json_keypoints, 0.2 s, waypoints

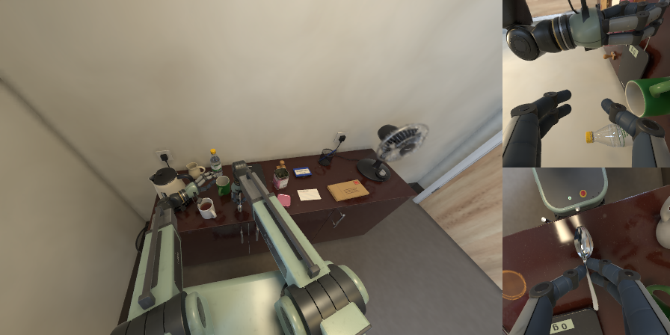R 544 -35 62, -11 4 -99, 23 97 2, 1, tips 0 -8 145, 12 8 147, -12 13 145. L 617 93 195, 50 -87 0, 15 8 -99, 43, tips 0 31 145, 12 -30 147, -12 -29 147. Camera 39 -12 870, 68 -11 -73, -16 -99 0
{"right": {"points": [557.4, -40.2, 181.2, 541.9, -45.4, 61.8, 546.9, -24.7, 62.2], "thumb": [0.0, -7.8, 145.0], "index": [11.5, 7.9, 146.7], "middle": [-11.5, 13.3, 145.4]}, "left": {"points": [556.8, 197.3, 195.0, 621.7, 96.1, 164.2, 612.3, 90.8, 226.4], "thumb": [0.0, 30.7, 145.3], "index": [11.5, -29.6, 146.6], "middle": [-11.5, -29.4, 146.5]}}

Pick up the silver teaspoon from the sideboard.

{"right": {"points": [570.0, -67.1, 199.2, 553.7, -63.6, 79.9, 565.2, -47.0, 80.6], "thumb": [0.0, -1.1, 141.9], "index": [11.5, 1.2, 144.2], "middle": [-11.5, 8.2, 144.0]}, "left": {"points": [556.6, 197.4, 195.1, 621.5, 96.2, 164.0, 612.0, 90.8, 226.6], "thumb": [0.0, 30.5, 145.2], "index": [11.5, -30.0, 146.6], "middle": [-11.5, -29.8, 146.6]}}
